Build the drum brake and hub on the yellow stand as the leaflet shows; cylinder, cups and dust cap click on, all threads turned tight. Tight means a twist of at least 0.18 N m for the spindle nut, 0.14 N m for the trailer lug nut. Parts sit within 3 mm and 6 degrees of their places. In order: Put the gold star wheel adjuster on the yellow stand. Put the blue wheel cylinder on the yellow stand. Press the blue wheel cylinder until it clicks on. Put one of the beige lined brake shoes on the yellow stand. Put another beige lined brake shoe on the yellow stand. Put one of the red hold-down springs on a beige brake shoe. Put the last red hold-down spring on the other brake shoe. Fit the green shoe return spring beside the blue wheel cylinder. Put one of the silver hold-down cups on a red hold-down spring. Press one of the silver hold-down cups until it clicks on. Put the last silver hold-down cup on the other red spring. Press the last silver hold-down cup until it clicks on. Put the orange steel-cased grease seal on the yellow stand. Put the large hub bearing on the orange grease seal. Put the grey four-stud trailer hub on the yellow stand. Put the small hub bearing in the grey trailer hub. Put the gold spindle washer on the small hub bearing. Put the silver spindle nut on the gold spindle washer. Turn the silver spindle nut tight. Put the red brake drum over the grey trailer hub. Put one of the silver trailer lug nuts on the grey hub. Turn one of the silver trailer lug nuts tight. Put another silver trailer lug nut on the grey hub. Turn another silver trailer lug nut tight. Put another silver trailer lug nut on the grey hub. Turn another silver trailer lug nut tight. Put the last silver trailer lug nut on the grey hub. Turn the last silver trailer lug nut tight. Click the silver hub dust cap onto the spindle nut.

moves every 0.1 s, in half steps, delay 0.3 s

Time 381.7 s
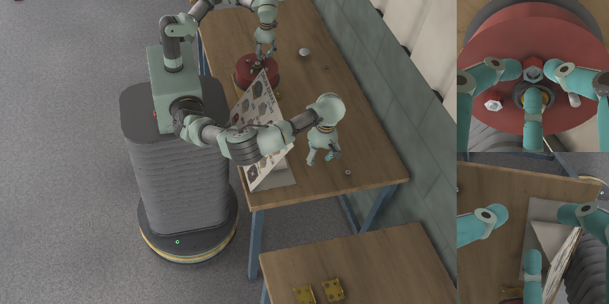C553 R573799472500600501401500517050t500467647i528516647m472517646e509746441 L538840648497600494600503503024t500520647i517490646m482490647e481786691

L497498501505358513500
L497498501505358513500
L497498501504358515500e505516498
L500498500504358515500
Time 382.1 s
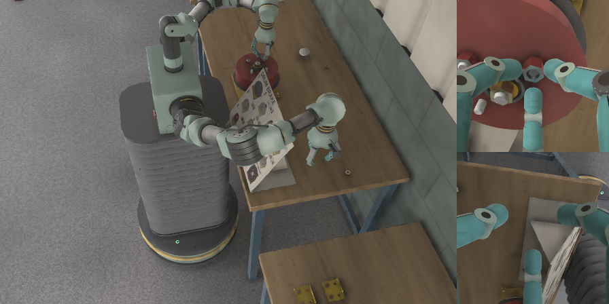C553 R573799472500600501401500517050t500467647i528516647m472517646e509746441 L538840648495600492555509583024t500520647i517490646m482490647e482791692

L500498500504358515500
L498498499506358516500
L497500501506364516500
L497510501505392513500
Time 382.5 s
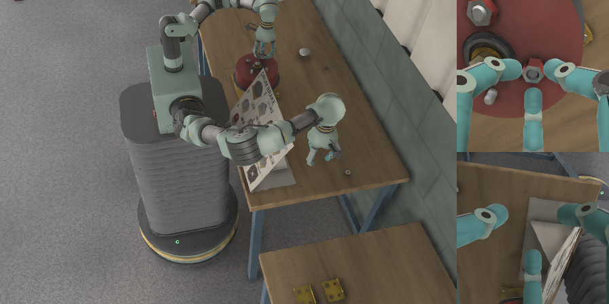C553 R573799472500600501401500517050t500467647i528516647m472517646e509746441 L538840648494599490484509598024t500520647i517490646m482490647e482793691

L497520501504426511500
L498518499502460505500
L498510499
hold
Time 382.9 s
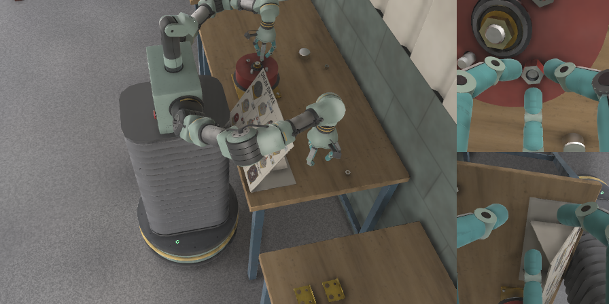C553 R573799472500600501401500517050t500467647i528516647m472517646e509746441 L538842648493599488419501558024t500520647i517490646m482490647e483798691

hold
hold
L497498501500502500500t500495500i496502500m505502500
L497498501500504500500
L497498501500508500500t500495500i496503500m505503500
